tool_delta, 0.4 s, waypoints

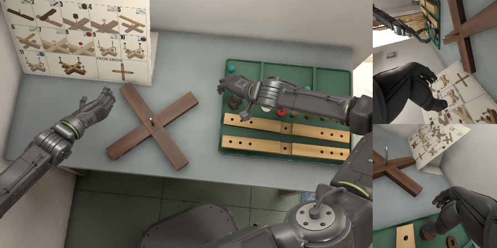R 123 1046 346, -13 99 -11, -63 0 78, 47, tips 13 9 104, 18 69 105, 3 69 105, -11 70 102, -23 72 91. L -249 955 318, -14 51 85, -99 -2 -15, 49, tips 13 -8 104, 18 -70 106, 3 -70 105, -10 -71 102, -23 -73 91. Base. Camera 1130, 0 97 25, 100 0 0

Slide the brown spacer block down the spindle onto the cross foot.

R472486513497500520501t500500500i500500500m500501500r500500500l500500500 L500501500500500500499t500500500i500500500m500500500r500500500 B500500500
